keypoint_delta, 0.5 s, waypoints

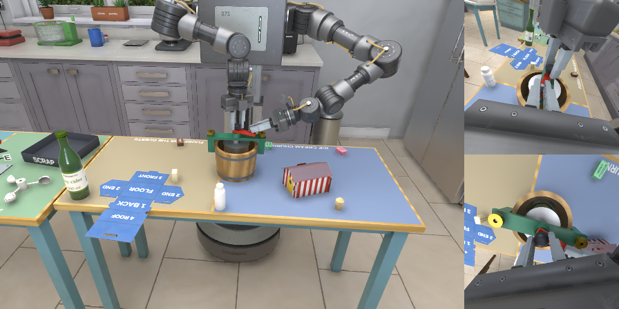R 21 494 1019, 0 100 0, 90 0 44, 28. L 82 496 1000, -94 34 -1, -1 0 100, 8. Base. Camera 702, 0 52 85, 100 -1 0

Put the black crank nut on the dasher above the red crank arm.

R501500500499500478499500522 L500499499501501506501501497 B500500499
